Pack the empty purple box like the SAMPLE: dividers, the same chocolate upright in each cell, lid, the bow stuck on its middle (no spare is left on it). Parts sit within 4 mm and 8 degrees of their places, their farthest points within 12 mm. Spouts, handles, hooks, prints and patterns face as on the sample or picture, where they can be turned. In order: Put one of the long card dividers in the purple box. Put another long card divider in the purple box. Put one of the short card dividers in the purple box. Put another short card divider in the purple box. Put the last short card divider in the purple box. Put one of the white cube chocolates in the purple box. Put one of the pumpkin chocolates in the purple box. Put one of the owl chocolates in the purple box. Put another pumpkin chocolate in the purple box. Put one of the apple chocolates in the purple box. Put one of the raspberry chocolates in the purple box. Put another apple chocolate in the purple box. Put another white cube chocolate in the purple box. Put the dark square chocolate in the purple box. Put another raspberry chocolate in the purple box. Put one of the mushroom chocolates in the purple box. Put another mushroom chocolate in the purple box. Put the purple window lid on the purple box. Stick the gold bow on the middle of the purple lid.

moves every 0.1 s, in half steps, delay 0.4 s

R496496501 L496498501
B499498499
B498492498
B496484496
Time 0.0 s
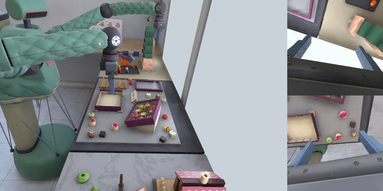C530 R473598427500600500520500402110e367554359 L534577594500600500480500598110e425541658

B493476494
B490469491
B488461489
B487456488
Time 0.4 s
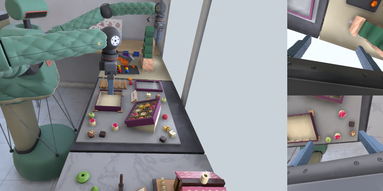C530 R473598425500600500519500402110e367554357 L534578592500600500481500598110e425541656

B486451487
B485448486
B484447485
L497496503 B484446485
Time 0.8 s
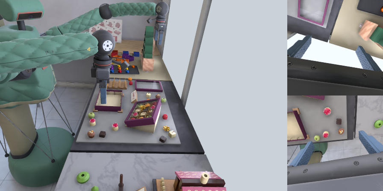C530 R468598406500600500517500401110e361555343 L534577571500600500484500599110e427540640

B485448485
B485450486
B486453486
B488458488
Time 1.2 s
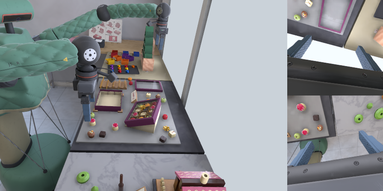C530 R461598378500600500513500401110e351554320 L533578539500600500487500599110e429540614

B489464490
B491470492
B494479494
B496486496
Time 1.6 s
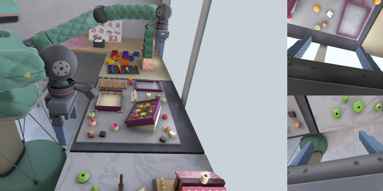C530 R452598351500600500509500400110e340554297 L531577510500600500491500600110e429541588

hold
hold
hold
hold
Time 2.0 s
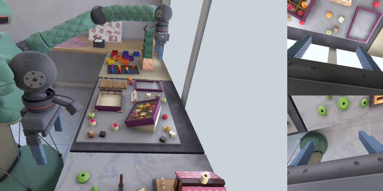C530 R447598336500600500506500400110e333553283 L529577493500600500494500600110e429541572

hold
L482496504500494500460
L466498516500484500460
L438498532500468500460
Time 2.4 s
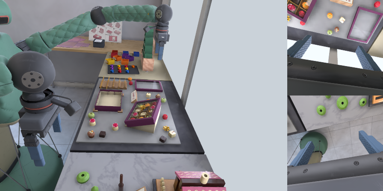C530 R446598336500600500506500400110e332553282 L529577493500600500494500600110e429541570

L413500541499456498460
L394514548497448499460e449484584
L385534551498444501460e445488588
L389556546499444503467e448500582
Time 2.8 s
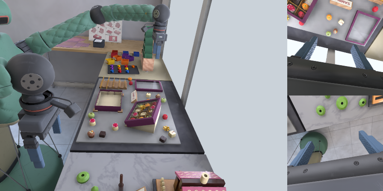C530 R446598335500600500506500400110e332554281 L525577494500600500486499599072e428540573

L397574545501446502500e454510575
L403584542500450500500e456516570
L403586542498452501500e459520566
L403584542498452501500e459520562
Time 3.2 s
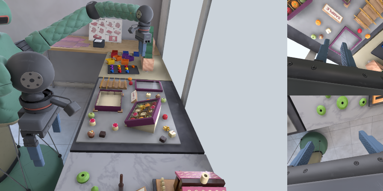C530 R446598336500600500506500400110e332554282 L503582504501600500451500587019e416536592

L403586542499450503500e460520559
L403586542501450502500e461522554
L403588542500452500500e461526552
L404586541500452500500e459528553
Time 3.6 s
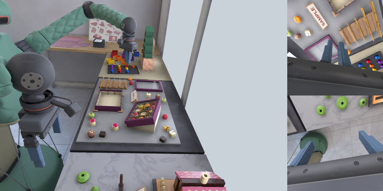C530 R447598336500600500506500400110e332554282 L483600512501600500423501564014e404537609

L404586541498452501500e459528548
L405584543498452501500e460530546
L411578540500456500500e464532541
L431560531501466502500e477526531
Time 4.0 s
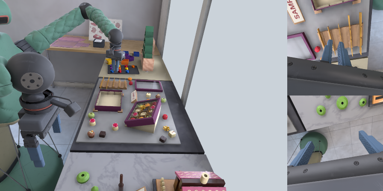C530 R446598336500600500506500400110e332554281 L464618521501600500406501534014e394541622

L456538519501478502500e490518516
L477518509500488500500e498510505
Le503504501
hold
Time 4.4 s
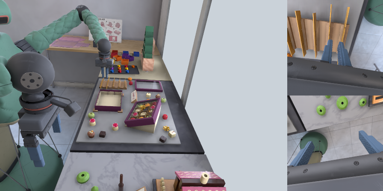C530 R446598336500600500506500400110e332554282 L445636529501600500400501502014e384547633

hold
hold
hold
L499496503
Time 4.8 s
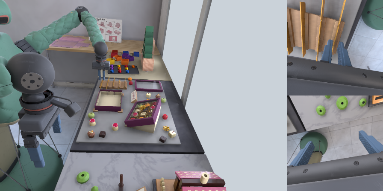C530 R446598336500600500506500400110e333554282 L441639530501600500400501494014e381550636

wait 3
L498508501
L498518501498500501500
L498524501
L499520503500500500494e516526501
L499512503
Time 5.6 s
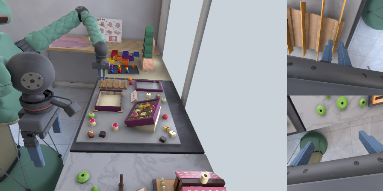C530 R446598336500600500506500400110e333554282 L441639530501600500400501494014e381549636

hold
L496498502500500500497
hold
L498498501500500500497
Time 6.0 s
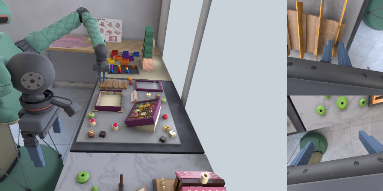C530 R446598336500600500506500400110e333554282 L441644530500600500400500494014e383553636

hold
hold
hold
L498484501
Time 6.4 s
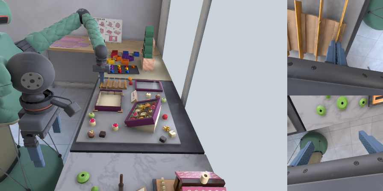C530 R446598336500600500506500400110e333554282 L441644530500600500400500494002e383554637

L498466501
L502446490
L507438472498500501500
L516450441e545460450
L525474413497500499500e570458429
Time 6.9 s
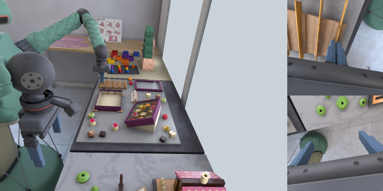C530 R446598336500600500506500400110e333554282 L441644530500600500400500494002e383553637

L533490389497500499500e592464409
L535496379496500500500e597474401
L534498377e595482397
L533502378495500498500e590488395
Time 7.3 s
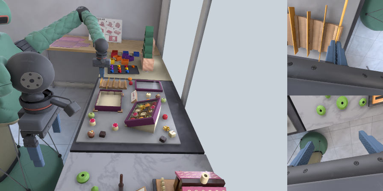C530 R446598336500600500506500400110e332554281 L443633524500600499400500494002e385548633

L532508385495500498500e581496399
L529514398495500498500e571504406
L522512425e554508428
L513508454497500499500e536508454
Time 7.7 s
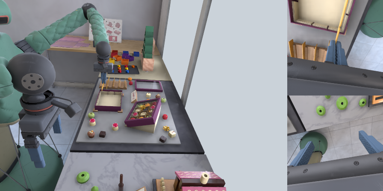C530 R447598335500600500506500400110e333554282 L451632500499600498400499494002e403541613

L505502482
L500498496
hold
hold
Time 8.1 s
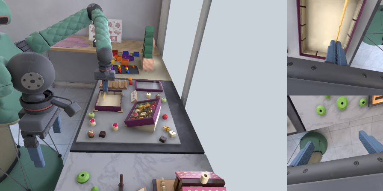C530 R447598336500600500506500400110e333554282 L457635478500600496400500494002e417540594

L497508504
L497516504
L498516505
L499510507
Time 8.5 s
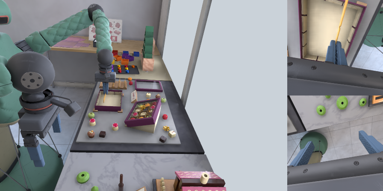C530 R446598336500600500506500400110e332554282 L458635475500600495400500494002e419540592

L498508505502500499500
L497508504504500500500
L497510499506500499500
L499512498506500499500
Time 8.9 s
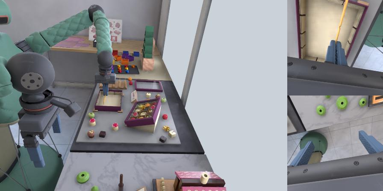C530 R446598336500600500506500400110e332554282 L458638476500600495400500494002e419541592

L497518499504500500500
L498520501
L498522501
L498518501
